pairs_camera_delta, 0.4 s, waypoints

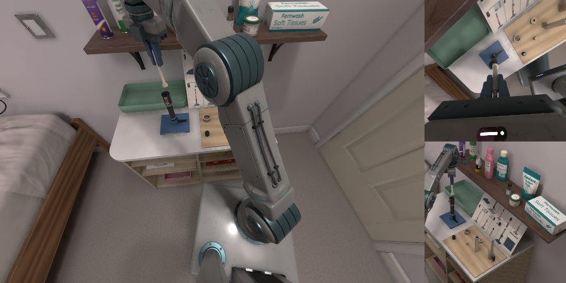R -189 -275 493, 1 53 85, 92 33 -22, 11. Camera 1305, 0 -54 -84

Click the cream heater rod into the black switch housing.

position x=-8 y=+3 z=+2 rotation rx=+0.0 ry=-0.1 rz=+0.1 grip=-11
